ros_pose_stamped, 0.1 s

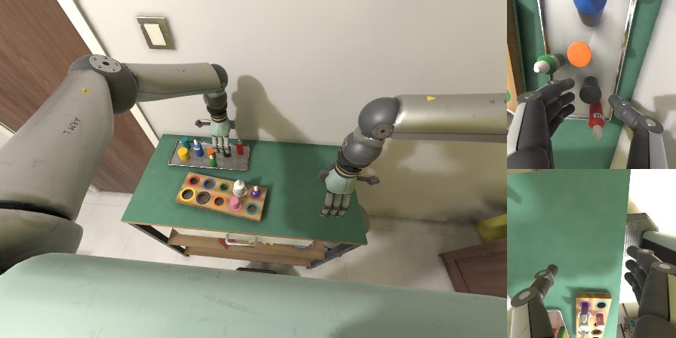R 415 -205 941, -2 0 -100, -100 0 2, 105, tips 0 -62 145, 23 60 147, 0 60 147, -23 60 147. L 657 176 874, 0 -1 -100, 100 -1 0, 51, tips 0 35 145, 23 -34 146, 0 -33 146, -23 -34 146. Base. Head 5 56. Camera 127 6 1494, 55 5 -83, 9 -100 0
right_pose: {position: {x: 0.4151, y: -0.2054, z: 0.9410}, orientation: {x: 0.708, y: -0.707, z: -0.005, w: 0.006}}
right_gripper: {position: 0.1049}
right_thumb: {thumb_x: 0.0000, thumb_y: -0.0622, thumb_z: 0.1453}
right_index: {index_x: 0.0230, index_y: 0.0602, index_z: 0.1468}
right_middle: {middle_x: 0.0000, middle_y: 0.0604, middle_z: 0.1470}
right_ring: {ring_x: -0.0230, ring_y: 0.0605, ring_z: 0.1469}
left_pose: {position: {x: 0.6573, y: 0.1765, z: 0.8739}, orientation: {x: 0.712, y: 0.702, z: -0.002, w: 0.004}}
left_gripper: {position: 0.0512}
left_thumb: {thumb_x: 0.0000, thumb_y: 0.0355, thumb_z: 0.1447}
left_index: {index_x: 0.0230, index_y: -0.0337, index_z: 0.1462}
left_middle: {middle_x: 0.0000, middle_y: -0.0334, middle_z: 0.1462}
left_ring: {ring_x: -0.0230, ring_y: -0.0337, ring_z: 0.1464}
base: {forward: 0.0000, left: 0.0000, turn_left: 0.000}
head: {pan: 0.088, tilt: 0.977}

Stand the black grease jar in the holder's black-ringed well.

right_pose: {position: {x: 0.4150, y: -0.2057, z: 0.9410}, orientation: {x: 0.708, y: -0.707, z: -0.005, w: 0.006}}
right_gripper: {position: 0.1056}
right_thumb: {thumb_x: 0.0000, thumb_y: -0.0619, thumb_z: 0.1452}
right_index: {index_x: 0.0230, index_y: 0.0600, index_z: 0.1467}
right_middle: {middle_x: 0.0000, middle_y: 0.0601, middle_z: 0.1469}
right_ring: {ring_x: -0.0230, ring_y: 0.0602, ring_z: 0.1468}
left_pose: {position: {x: 0.6577, y: 0.1768, z: 0.8600}, orientation: {x: 0.712, y: 0.702, z: -0.002, w: 0.004}}
left_gripper: {position: 0.0515}
left_thumb: {thumb_x: 0.0000, thumb_y: 0.0359, thumb_z: 0.1447}
left_index: {index_x: 0.0230, index_y: -0.0340, index_z: 0.1462}
left_middle: {middle_x: 0.0000, middle_y: -0.0338, middle_z: 0.1463}
left_ring: {ring_x: -0.0230, ring_y: -0.0332, ring_z: 0.1464}
base: {forward: 0.0001, left: 0.0000, turn_left: 0.000}
